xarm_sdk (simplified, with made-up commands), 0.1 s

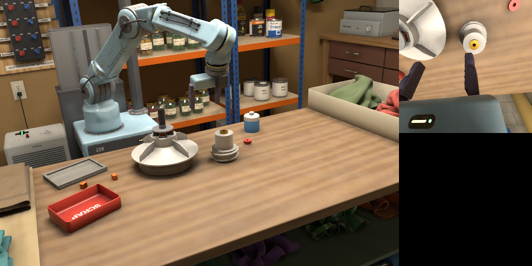R 598 262 193, -21 1 -98, 0 100 1, 72. Base. Camera 1591 -224 521, -86 37 -37, 42 91 -6
arm.set_servo_cartesian([598.0, 262.5, 192.8, 179.6, -12.0, -179.7])
arm.set_gripper_position(850)
base.move(0.0, 0.0, 0.0)

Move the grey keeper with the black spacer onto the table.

arm.set_servo_cartesian([580.2, 207.8, 226.1, 179.7, -22.6, -179.7])
base.move(0.0, 0.2, 0.0)
